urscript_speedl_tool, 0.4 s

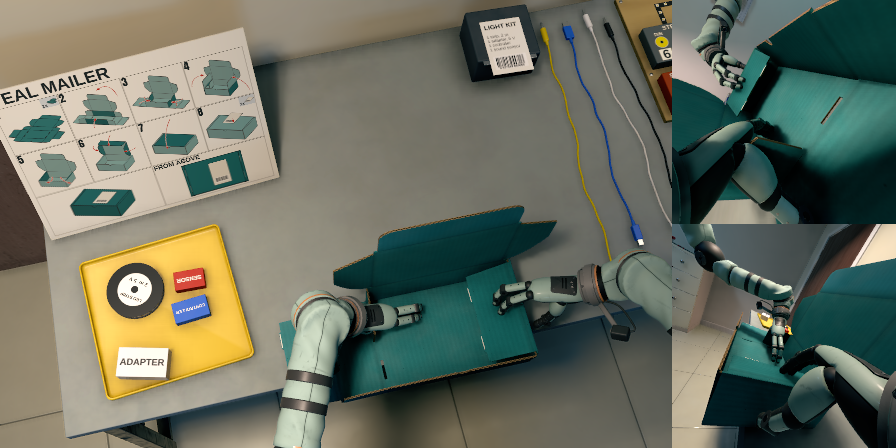R 301 1282 322, -38 89 -26, -91 -30 29, 60, tips 13 5 105, 18 73 105, 5 83 105. L 68 1346 326, -2 98 19, -98 2 -19, 81, tips 13 31 89, 18 -110 90, 3 -111 91. Base. Camera 2143, 0 94 35, 100 0 0

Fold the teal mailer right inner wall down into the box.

speedl(in_tool([-0.043, 0.014, 0.010, 0.17, -0.50, -0.44]), a=5) # right
rq_move(83) # right
set_thumb([0.000, 0.011, 0.000]) # right
set_index([-0.002, 0.005, 0.000]) # right
set_middle([0.000, 0.000, 0.000]) # right
speedl(in_tool([0.000, 0.000, 0.000, 0.00, 0.00, 0.00]), a=5) # left
rq_move(0) # left
set_thumb([0.000, 0.000, 0.000]) # left
set_index([0.000, 0.000, 0.000]) # left
set_middle([0.000, 0.000, 0.000]) # left
set_base([0.000, 0.000, 0.000])
